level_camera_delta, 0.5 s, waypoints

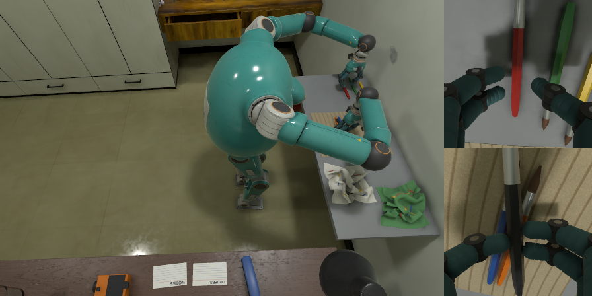R 524 968 676, 0 100 0, -93 0 -36, 10, tips 0 -16 129, 12 12 130, -12 11 131. L 614 965 983, 1 100 -2, 100 -1 6, 26, tips 0 22 145, 12 -21 147, -12 -21 146. Base. Camera 1840, -4 85 53, 100 5 0

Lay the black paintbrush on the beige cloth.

R479506529500530500490t500503499i500498499m500497499 L500500500500500500501t500500500i500500500m500500500
